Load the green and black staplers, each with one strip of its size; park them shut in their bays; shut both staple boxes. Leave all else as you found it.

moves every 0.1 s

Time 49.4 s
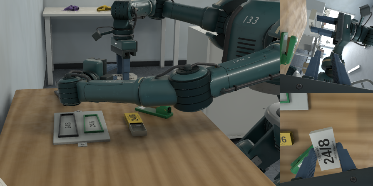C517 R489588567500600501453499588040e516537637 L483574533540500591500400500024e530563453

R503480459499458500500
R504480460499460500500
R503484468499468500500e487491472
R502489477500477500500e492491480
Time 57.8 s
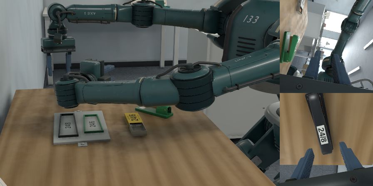C517 R431595597500600500409500458053e504542614 L482574528538500592500400500024e530562451

R498520509
R498523506
R499520504
R499515501500500500461
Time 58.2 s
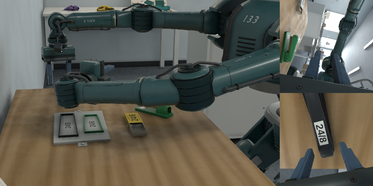C517 R430603600500600500409500458053e504546613 L482574528538500592500400500024e530562451

R500508500
R500504500
hold
hold
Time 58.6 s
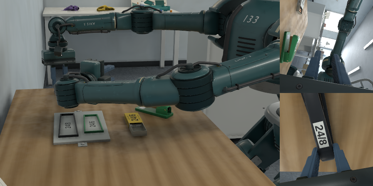C517 R430605600500600500409500458028e504547613 L482574528538500592500400500024e530562451

hold
R501489498500498500500 L503506491501501509530
R504476494500494500500 L507512481502503519500
R510460486500487501500 L512519469504505530500
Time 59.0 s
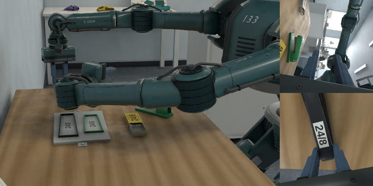C517 R431601599500600500411500455027e505545614 L483576524540504592513401499035e531562448

R516452478500481500500 L514523464505507536500
R522452470500477500500 L513522466505507533500
R526459464500475500500 L510517474504507526500
R531473458499475499500 L507513480503505519500
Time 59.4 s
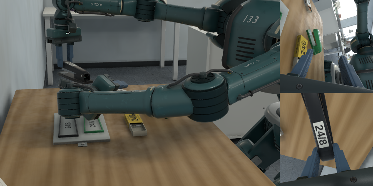C517 R439583588499600501429500429027e507537620 L488585511543518589556418490054e536564440

R535486453499476499500e502490502 L507511484502505516500
R536495450500476499500 L508515478503507520500e507499489
R537498449500476499500 L511518471504510526500
R538500448499476499500 L510516472504510523500
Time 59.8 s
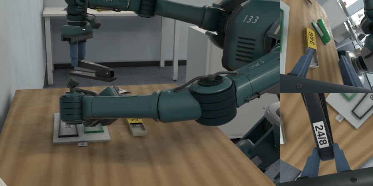C517 R454579567499600501459500409027e507533619 L492591501545528585577439480054e539564435

R537501450499477499500 L507513480503508517500
R537500450499477499500 L506512482502507516500
R537499449500477499500 L508514478503509518500
R537499449500477499500 L512520468504514524500
